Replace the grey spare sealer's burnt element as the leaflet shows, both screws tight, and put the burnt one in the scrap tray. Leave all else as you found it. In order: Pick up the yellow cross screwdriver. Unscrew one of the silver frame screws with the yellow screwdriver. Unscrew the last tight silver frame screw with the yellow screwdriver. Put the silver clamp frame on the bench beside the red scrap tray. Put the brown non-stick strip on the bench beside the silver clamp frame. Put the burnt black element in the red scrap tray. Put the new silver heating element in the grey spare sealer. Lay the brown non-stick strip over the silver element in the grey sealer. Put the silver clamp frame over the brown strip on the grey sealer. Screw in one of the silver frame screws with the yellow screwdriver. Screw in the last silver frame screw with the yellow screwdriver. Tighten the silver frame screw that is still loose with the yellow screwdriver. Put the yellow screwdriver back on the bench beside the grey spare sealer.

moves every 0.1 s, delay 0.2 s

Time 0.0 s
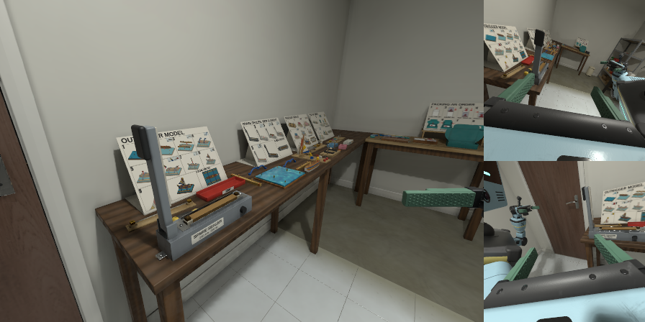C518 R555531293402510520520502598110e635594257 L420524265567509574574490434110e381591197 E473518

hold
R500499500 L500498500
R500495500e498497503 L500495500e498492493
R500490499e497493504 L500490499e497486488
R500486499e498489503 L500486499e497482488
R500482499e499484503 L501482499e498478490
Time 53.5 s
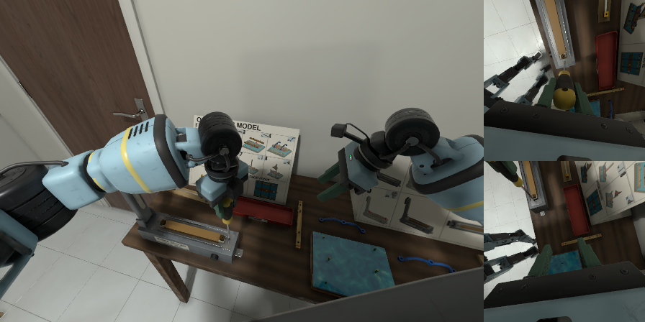C541 R553594331456588515532500595051e629580277 L493602322500600500588500548033e421558295 E490541

L499500500501557500500
L499500500500556499500
L499500500500556499500
L499500501501556500500
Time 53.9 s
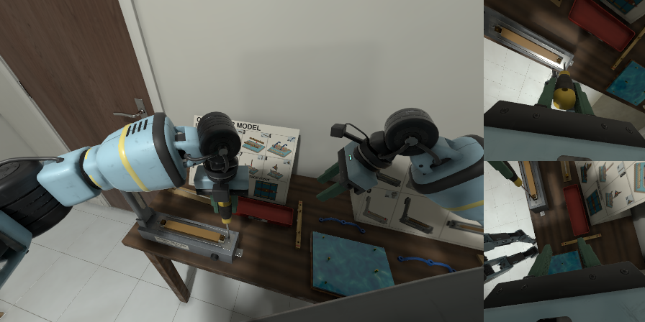C541 R553594331456588515532500595051e629580277 L493602322500600500597500476033e420556295 E490541

L499500501501556500500
L499501501500556499500
L499501501500556499500
L500500501500557500500
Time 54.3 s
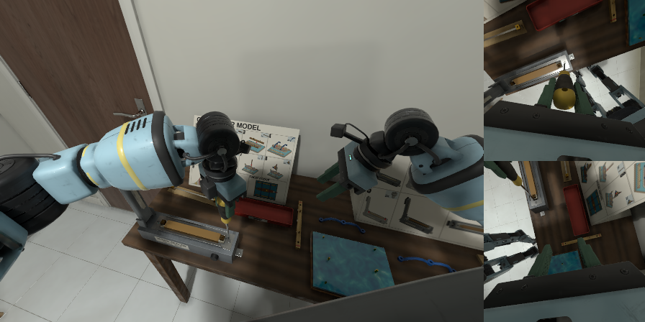C541 R553594331456588515532500595051e629580277 L492602322500600500546500411033e419555295 E490541

L500500501501557500500
L501500501501556499500
L501500501500556499500
L501500501500556500500
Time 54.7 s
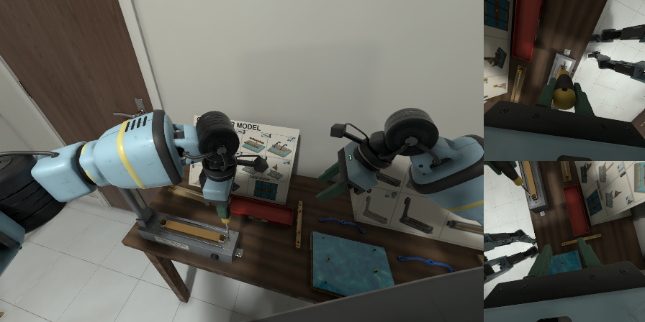C541 R553594331456588515532500595051e629580277 L492602322500600500463500407033e419553296 E490541

L501500501501556500500
L501500501501556500500
L501500500500557500500
L501500500500556500500
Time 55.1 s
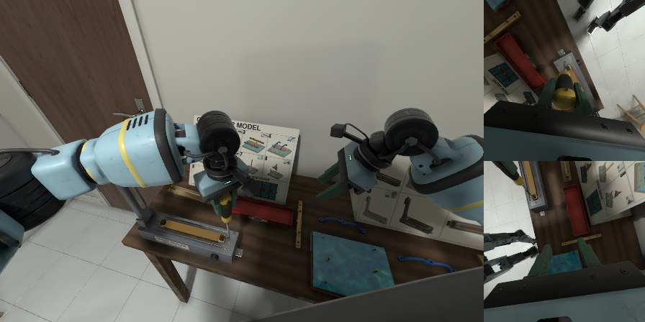C541 R553594331456588515532500595051e629580277 L493602323500600500406500466033e420552296 E490541

L502500500500556499500
L502500499500553499500
L501500499501533500500
L500500500
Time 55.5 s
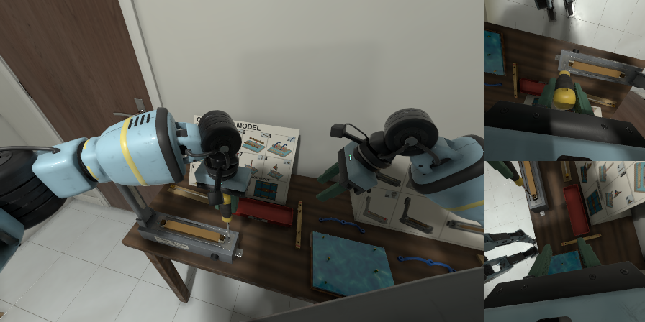C541 R553594331456588515532500595051e629580277 L494602323500600500411500547033e421551296 E490541

hold
hold
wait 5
L500502499500501500500
L500504499
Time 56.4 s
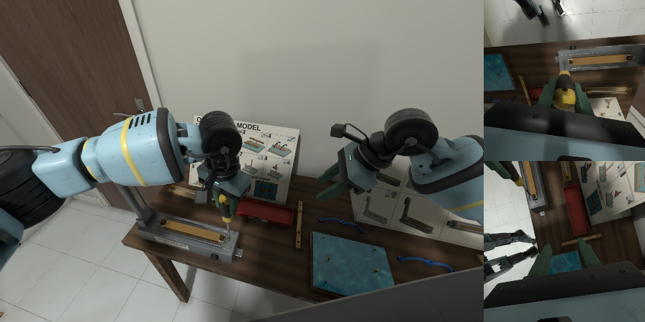C541 R553594331456588515532500595051e629580277 L494602323500600500417500555033e421551296 E490541

L499508500
L499510500499497500500
L500507500499481500500
L499504500500465500500
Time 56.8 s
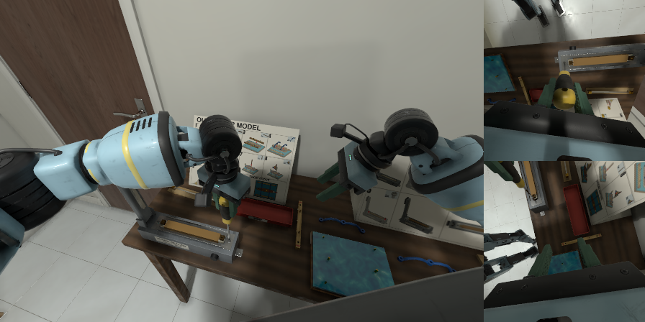C541 R553594331456588515532500595051e629580277 L493605323500600500416500554033e421553296 E490541

L499504500500458500500
L499504501500457500500
L499503501500456500500
L499503500500457500500
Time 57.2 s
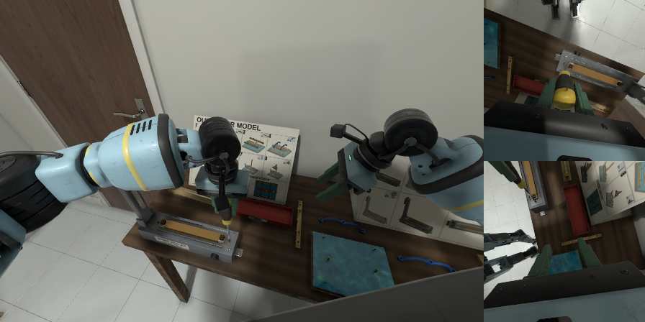C541 R553595331456588515532500595051e629581277 L493605323500600500400500500033e420554296 E490541

L498503500500456501500
L498503500500456501500
L498503500500456500500
L498503500500456501500
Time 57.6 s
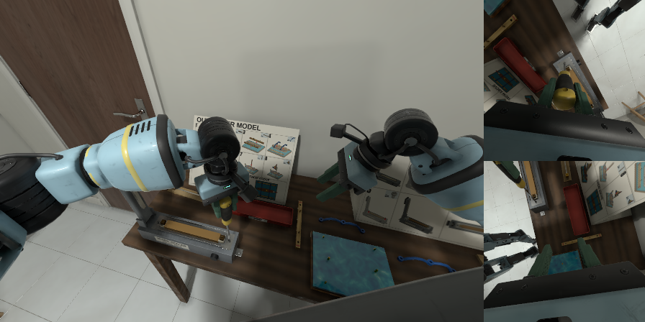C541 R553594331456588515532500595051e629581277 L493605323500600500421500439033e420555296 E490541

L499503500499457501500
L499503499499456501500
L499503499500456501500
L499503499500456501500
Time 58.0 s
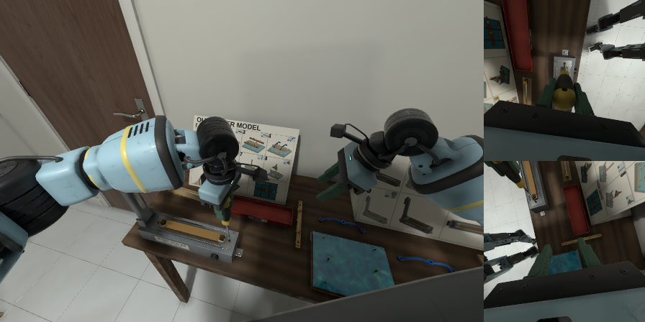C541 R553594331456588515532500595051e629580277 L492605322500600500475500403033e420556295 E490541

L499503499499457501500
L499503499499456501500
L499503499499456501500
L500503499499456501500
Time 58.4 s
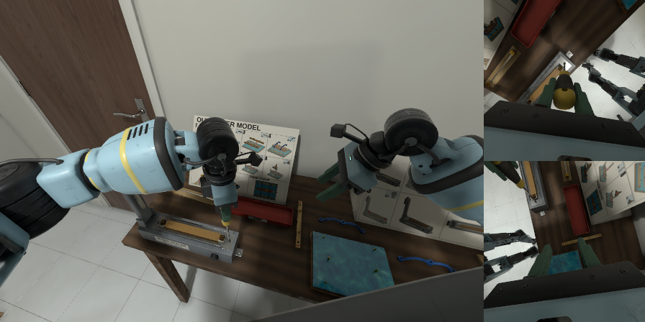C541 R553594331456588515532500595051e629581277 L492605322500600500539500408033e419557295 E490541

L500503499499456501500
L500503499499456501500
L500503499499456501500
L500503499499456501500
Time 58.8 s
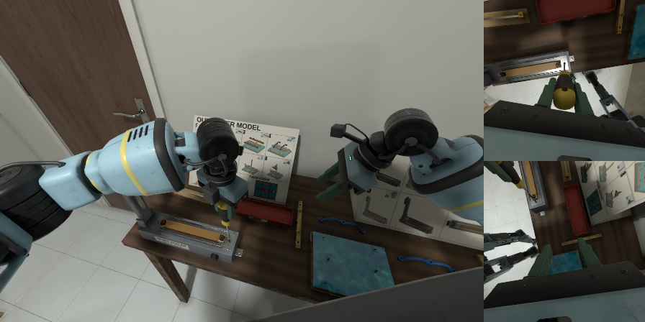C541 R553594331456588515532500595051e629581277 L493605322500600500587500451033e420559295 E490541

L500503499499457501500
L500503499499457501500
L501503500499456501500
L501503500499456501500
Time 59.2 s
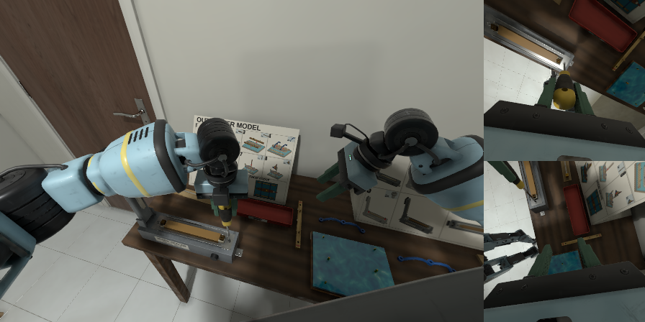C541 R553594331456588515532500595051e629580277 L493605322500600500599500514033e420560295 E490541

L500503500499456500500e503510499
L500503500499457500500e501503500
L500503500499456500500e500495501
L501503501499459500500
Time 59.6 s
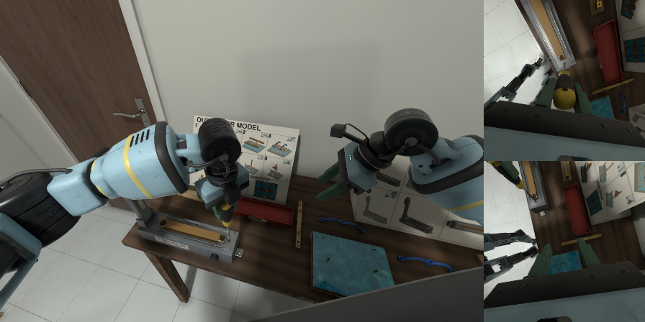C541 R553594331456588515532500595051e629580277 L493605322500600501570499571033e421562295 E490541

L500503501499475500500
L500503500
L500503500500498500500
hold
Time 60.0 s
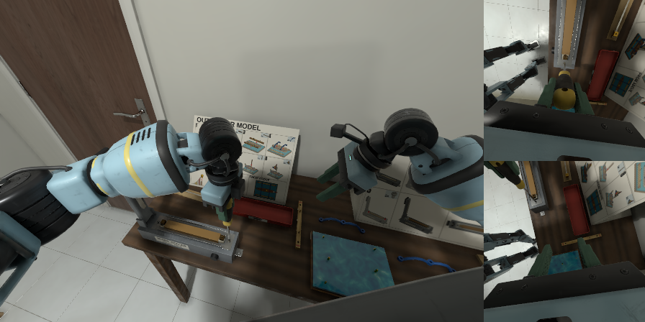C541 R553594331456588515532500595051e629580277 L494605322500600500538500593033e421561295 E490541

hold
L500499500500503500500
L500495500500509500500
L499495499500527500500
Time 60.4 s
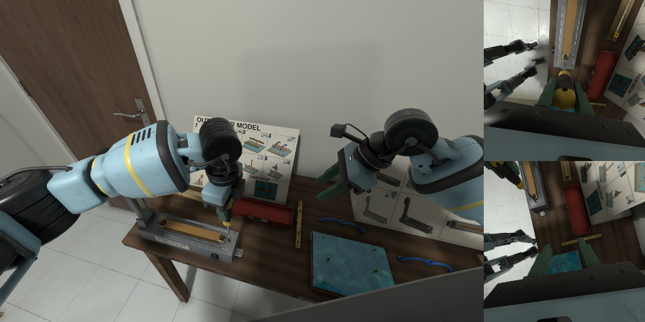C541 R553594331456588515532500595051e629581277 L494605322500600500539500592033e421561295 E490541

L499499499500545500500
L499501499500553500500
L499500500500554499500
L499500500501554499500
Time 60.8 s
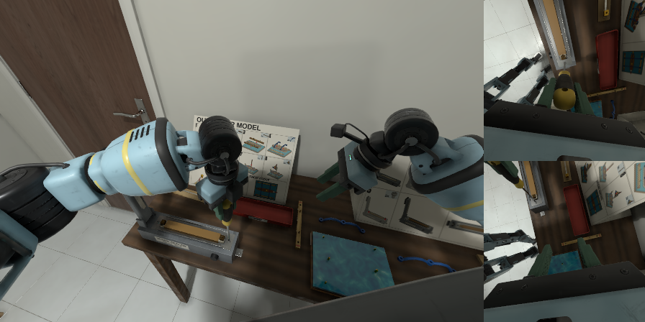C541 R553594331456588515532500595051e629580277 L493604321500600500583500556033e421559295 E490541

L499500500501554499500
L499500500501555500500
L499500500500554500500
L499500500500554500500
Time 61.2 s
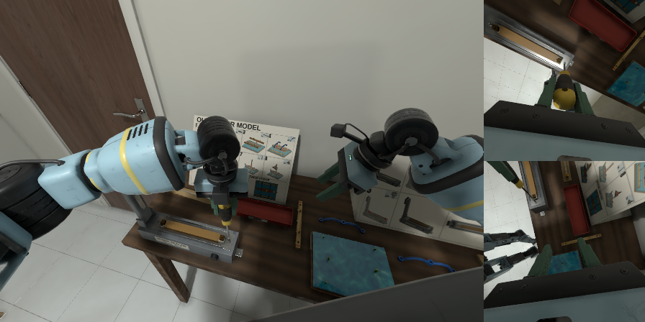C541 R553594331456588515532500595051e629580277 L493604321500600500597500477033e420557295 E490541

L499500501500554499500
L499500501501555499500
L499500502501555499500
L499500502500554500500
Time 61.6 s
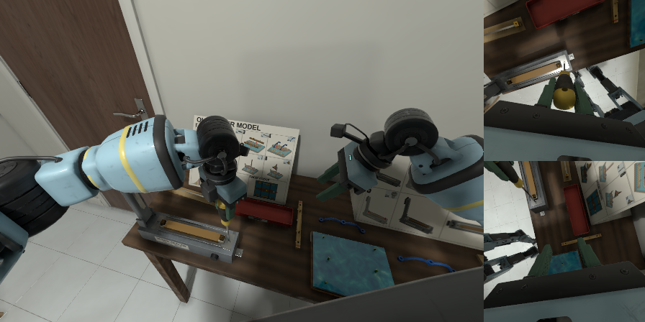C541 R553594331456588515532500595051e629580277 L492604322500600500549500413033e419555295 E490541

L500500501500555500500
L501500501501554499500
L501500501501554499500
L500500501500554500500
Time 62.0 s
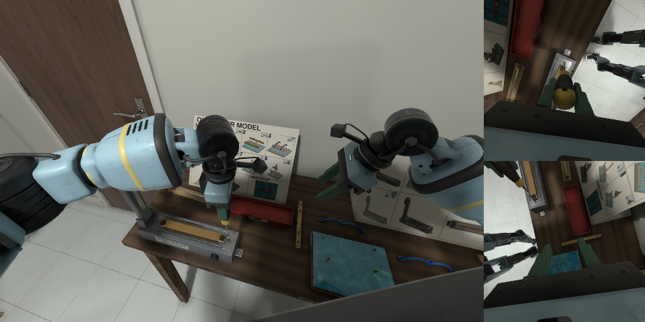C541 R553594331456588515532500595051e629580277 L492604322500600500460500408033e419554295 E490541

L501499501500555500500
L502499501501554500500
L502500500501555500500
L501500500500555500500
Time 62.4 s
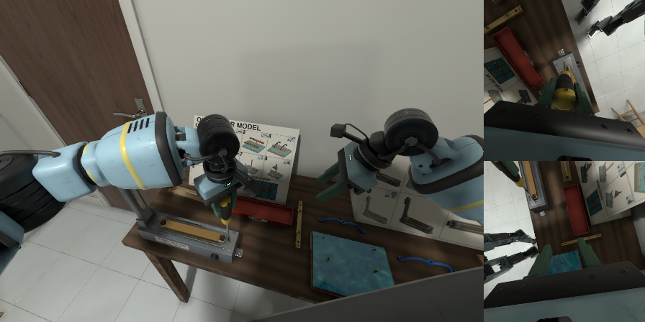C541 R553594331456588515532500595051e629580277 L493604323500600500409500458033e420553296 E490541

L501500500500554499500
L502500500500555499500
L501501499501551500500
L501503499501532500500
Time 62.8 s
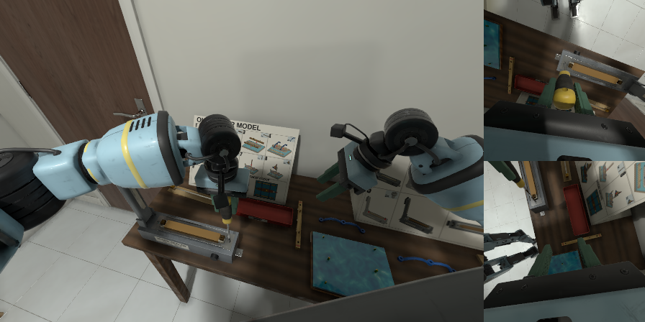C541 R553594331456588515532500595051e629580277 L493604323500600500407500538033e420552296 E490541

L500505500500508500500
L500504500499479500500
L499504501500456500500
L499503501500445500500
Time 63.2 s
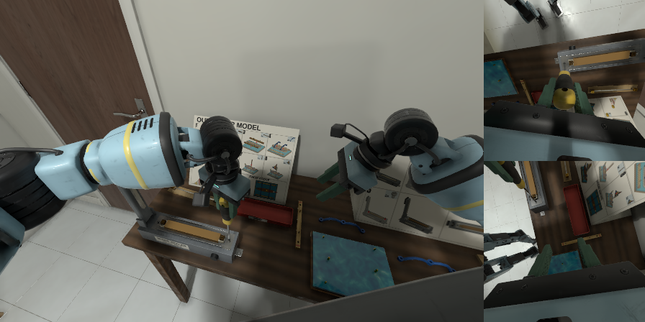C541 R553594331456588515532500595051e629580277 L493605323500600500414500551033e421552296 E490541

L498502501500444500500
L498502500500444500500
L498503500500444500500
L498502500500444500500
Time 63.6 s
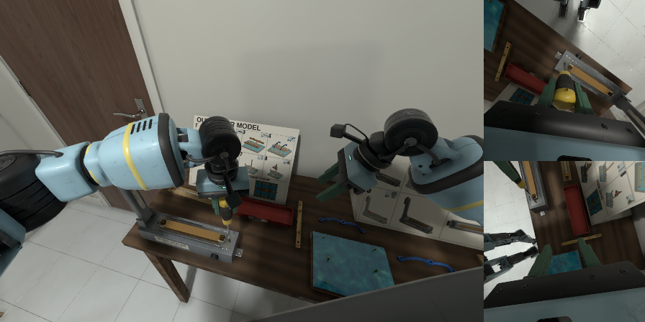C541 R553595331456588515532500595051e629581277 L493605323500600500404500472033e420553296 E490541

L498502500499444501500
L499503499499443501500
L499503499500443501500
L499502498500443501500
